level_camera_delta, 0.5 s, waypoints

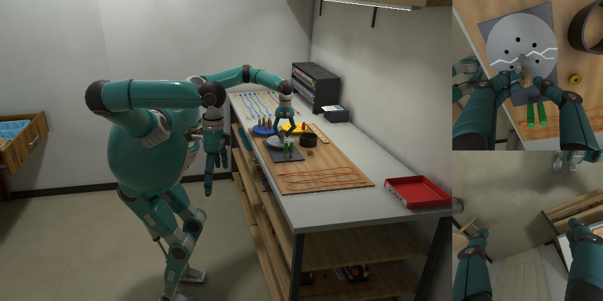R -42 489 819, 0 100 0, 22 0 97, 126, tips 0 -75 146, 12 74 147, -12 74 147. L 266 684 1536, 0 100 -1, 99 0 -15, 17, tips 0 18 146, 12 -16 147, -12 -17 146. Base. Camera 785, -1 45 89, 100 2 0

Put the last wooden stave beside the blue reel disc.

R500500500 L500499500500499500483t500493500i500508500m500508500 B500500500
